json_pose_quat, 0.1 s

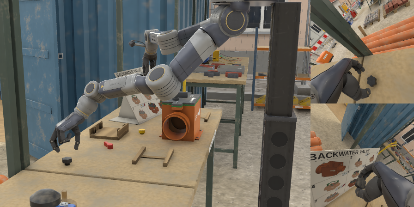R 539 -468 253, 0 0 -100, 36 -93 0, 29, tips 15 23 124, 24 67 126, 7 69 125, -10 43 56, -22 42 51. L 653 273 73, 0 0 -100, -84 -54 0, 52, tips 15 -13 125, 24 -80 126, 6 -80 125, -10 -40 66, -22 -39 60. Base. Camera 6 1538 544, 23 -95 -21, -97 -24 0
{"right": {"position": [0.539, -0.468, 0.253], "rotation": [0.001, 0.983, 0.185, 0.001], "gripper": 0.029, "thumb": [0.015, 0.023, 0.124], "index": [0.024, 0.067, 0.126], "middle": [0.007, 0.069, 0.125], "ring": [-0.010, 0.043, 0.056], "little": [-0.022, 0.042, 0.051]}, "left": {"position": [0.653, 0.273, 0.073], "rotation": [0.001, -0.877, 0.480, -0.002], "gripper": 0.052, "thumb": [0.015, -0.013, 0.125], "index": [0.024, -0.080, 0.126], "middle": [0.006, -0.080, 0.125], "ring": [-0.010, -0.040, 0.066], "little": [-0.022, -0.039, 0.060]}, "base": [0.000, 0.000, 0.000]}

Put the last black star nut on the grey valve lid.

{"right": {"rotation": [0.002, 0.983, 0.185, 0.002], "gripper": 0.015, "thumb": [0.017, 0.038, 0.121], "index": [0.023, 0.058, 0.124], "middle": [0.006, 0.061, 0.123], "little": [-0.021, 0.041, 0.052]}, "left": {"position": [0.653, 0.273, 0.071], "little": [-0.021, -0.039, 0.059]}}
